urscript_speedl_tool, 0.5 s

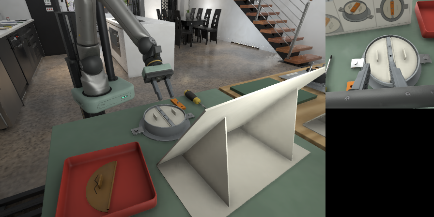R 9 299 580, 32 66 -68, -90 0 -43, 38. Base. Camera 388, 0 52 85, 100 1 0

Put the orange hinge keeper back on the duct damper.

speedl(in_tool([-0.105, -0.152, -0.066, 0.02, 0.21, 0.00]), a=5)
rq_move(160)
set_base([0.000, 0.000, 0.000])
